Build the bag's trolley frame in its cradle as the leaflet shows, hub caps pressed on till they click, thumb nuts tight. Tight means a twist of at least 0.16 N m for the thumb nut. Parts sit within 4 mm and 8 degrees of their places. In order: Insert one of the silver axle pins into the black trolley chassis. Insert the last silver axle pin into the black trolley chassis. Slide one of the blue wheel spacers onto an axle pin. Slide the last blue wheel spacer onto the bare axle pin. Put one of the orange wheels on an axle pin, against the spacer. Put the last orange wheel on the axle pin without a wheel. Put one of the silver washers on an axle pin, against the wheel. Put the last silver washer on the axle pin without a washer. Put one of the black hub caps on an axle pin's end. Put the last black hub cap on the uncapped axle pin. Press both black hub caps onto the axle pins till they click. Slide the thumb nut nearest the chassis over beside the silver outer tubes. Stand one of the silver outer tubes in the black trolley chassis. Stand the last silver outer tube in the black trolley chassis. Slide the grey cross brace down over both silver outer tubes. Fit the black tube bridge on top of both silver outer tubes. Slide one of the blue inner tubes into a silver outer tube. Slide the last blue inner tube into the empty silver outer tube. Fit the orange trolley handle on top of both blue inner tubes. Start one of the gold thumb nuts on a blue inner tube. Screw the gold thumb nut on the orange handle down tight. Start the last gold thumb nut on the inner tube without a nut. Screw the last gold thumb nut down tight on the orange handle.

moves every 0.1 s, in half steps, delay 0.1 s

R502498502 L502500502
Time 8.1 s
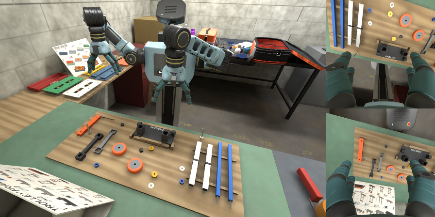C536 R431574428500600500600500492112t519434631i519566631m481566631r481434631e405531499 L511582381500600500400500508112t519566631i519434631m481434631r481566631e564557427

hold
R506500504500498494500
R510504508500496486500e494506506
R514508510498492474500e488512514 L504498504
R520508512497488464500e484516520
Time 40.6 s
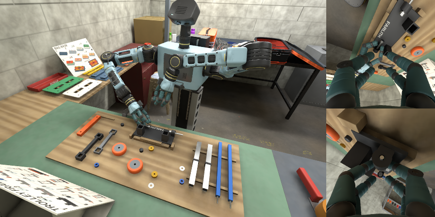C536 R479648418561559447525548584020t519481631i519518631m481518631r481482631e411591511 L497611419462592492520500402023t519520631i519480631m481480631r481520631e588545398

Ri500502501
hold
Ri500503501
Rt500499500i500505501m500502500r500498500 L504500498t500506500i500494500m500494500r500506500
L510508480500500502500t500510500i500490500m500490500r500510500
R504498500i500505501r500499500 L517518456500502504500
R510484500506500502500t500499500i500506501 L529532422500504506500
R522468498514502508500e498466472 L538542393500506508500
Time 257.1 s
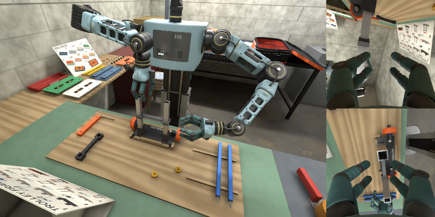C536 R478588401498600502543500590039t519472631i519528631m481527631r481472631e417523439 L525618379401506509493521403039t518528631i519472631m481472631r481528631e623570418

R372422482500548500500e445486567
R358448478500552500500e445500567
R352470476500554502500e449510563
R348490476500556502500e457516555
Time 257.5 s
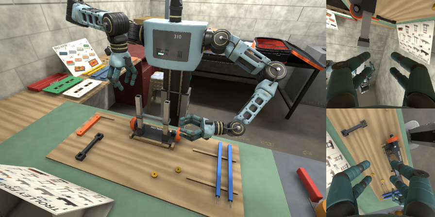C536 R458575397499600502567499575039t519472631i519528631m481527631r481472631e407519451 L524618379401506509493521403039t518528631i519472631m481472631r481528631e623570418

R350508476498558502500e461522549
R354530476498558502500e467528540
R360554478498560502500e472532530
R376580482498560502500
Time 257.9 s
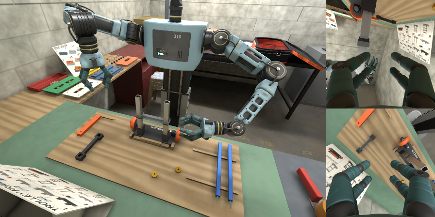C536 R433577393500600502587499549039t519472631i519528631m481527631r481472631e400523460 L524618379401506509493521403039t518528631i519472631m481472631r481528631e623570418

R394602486498560502500
R420624489498558502500
R442640493498556502500e492546494
R466650496498554502500e498548484
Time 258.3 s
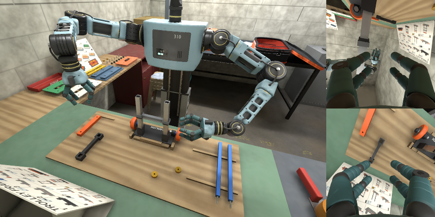C536 R416595390500600501599500516039t519472631i519528631m481527631r481472631e396530463 L524618379401506509493521403039t518528631i519472631m481472631r481528631e623570418

R480654500498550502500e502548480
R492656502498548500500e506556474
R496656502496544500500e512556466
R500650502496538500500
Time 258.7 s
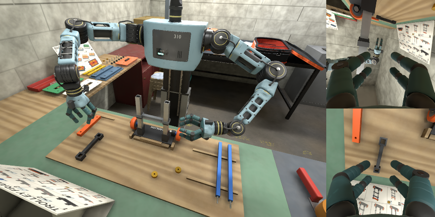C536 R412620389500600502599500487039t519472631i519528631m481527631r481472631e396538460 L524618379401506509493521403039t518528631i519472631m481472631r481528631e623570418

R500640504496530502500
R500614504498520502500
R500586504498512500500
R500550504
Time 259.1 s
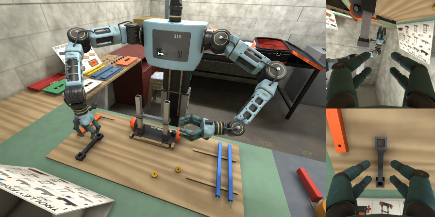C536 R412643389500600501596500471039t519472631i519528631m481527631r481472631e399548454 L524618379401506509493521403039t518528631i519472631m481472631r481528631e623569418

hold
hold
hold
R500500502
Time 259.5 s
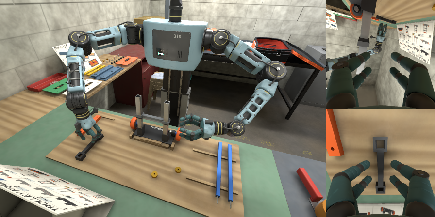C536 R412647389500600500595500469039t519472631i519528631m481527631r481472631e400551453 L524618379401506509493521403039t518528631i519472631m481472631r481528631e623569418

hold
R500508502t500504500i500495500m500495500r500505500
R502524504500500502500
R502540504t500504500m500495500r500505500
R502548504t500504500i500495500m500495500r500505500
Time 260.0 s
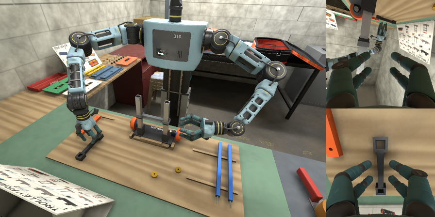C536 R412650389500600500595500469032t519475630i519524631m481524631r481476631e400552453 L524618379401506509493521403039t518528631i519472631m481472631r481528631e623570418

R500544502m500495500r500505500
R500534504498500500500t500504500i500495500m500495500r500505500
R500522504t500504500i500496500m500495500r500505500
Ri500495500m500495500r500505500e506500490
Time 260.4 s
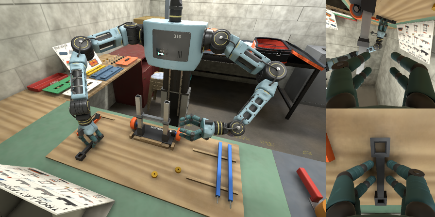C536 R412657389500600500595500469023t519480630i519519631m481518631r481482631e402556451 L524618379401506509493521403039t518528631i519472631m481472631r481528631e623570418

Rt500504500i500496500m500495500r500505500
Ri500496500m500495500r500505500
Rt500504501i500495500m500501500r500499500
Rt500504501i500498500m500501500r500499500
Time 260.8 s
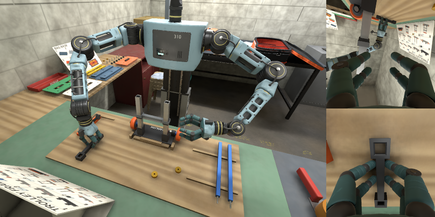C536 R412658389500600500595500469014t519484631i519515631m481514631r481485632e403556450 L524618379401506509493521403039t518528631i519472631m481472631r481528631e623570418

Rt500501499i500496498m500495498r500506498
Rt500507496i500487494m500485494r500516494
Rt500512494i500478490m500477490r500523490
Rt500514493i500477488m500476488r500524488
Rt500514494
Ri500478489r500524488
hold
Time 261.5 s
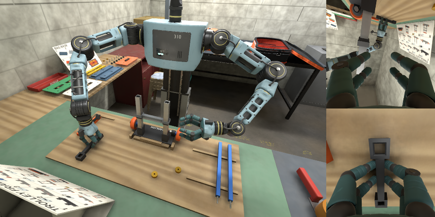C536 R412658389500600500595500469010t519486630i519512630m481513631r481487631e403556450 L524618379401506509493521403039t518528631i519472631m481472631r481528631e623570418

hold
R500474502
R502446502500496500500
R500406502500486500500
R502378502500474500500
R502356502500460500500
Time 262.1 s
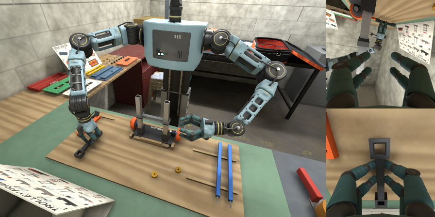C536 R412651389499600499596500472010t519486630i519512630m481513631r481487631e400552452 L524618379401506509493521403039t518528631i519472631m481472631r481528631e623570418

R508346502500450500500e480432534
R520344504502442500500
R536346507502436500500
R558356511502432500500
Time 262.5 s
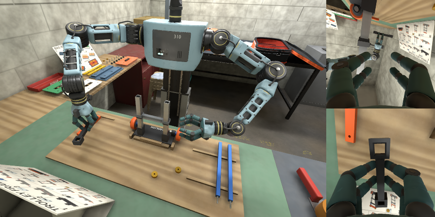C536 R413626389499600499600500497010t519486630i519512630m481513631r481487631e396541459 L524618379401506509493521403039t518528631i519472631m481472631r481528631e623570418

R576368515502428500500
R598386519502428500500e512456492
R614402522502426498500e518456482
R628422524502426498500e526458470
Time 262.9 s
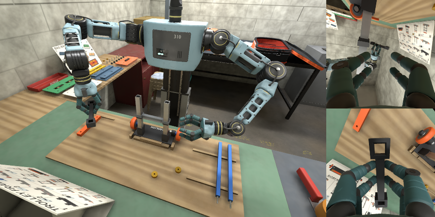C536 R425603391500600499593501537010t519486630i519512630m481513631r481487631e396533462 L524618379401506509493521403039t518528631i519472631m481472631r481528631e623570418

R636434526502428500500
R644444528502430500500
R648448528502432498500
R650452528500436498500e557468437
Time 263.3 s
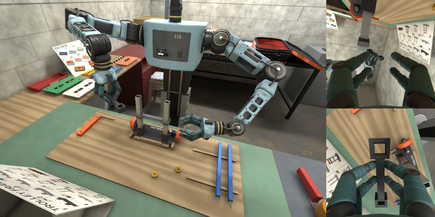C536 R447591395500600499570501572010t519486630i519512630m481513631r481487631e401526456 L524618379401506509493521403039t518528631i519472631m481472631r481528631e623570418

R652456530500442498500e567466435
R648472530500452498500e573472433
R638492528500464498500e575484435
R600520521500478498500e557500449
